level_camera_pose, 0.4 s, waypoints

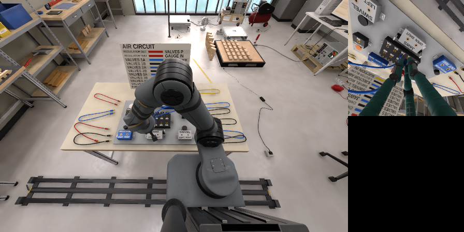R -145 653 345, 0 92 40, -22 39 -89, 15. Base. Head 0 57. Camera 816, 0 84 54, 100 0 0
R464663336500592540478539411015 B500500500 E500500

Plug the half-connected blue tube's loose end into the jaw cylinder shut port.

R470672332507586551487552415000
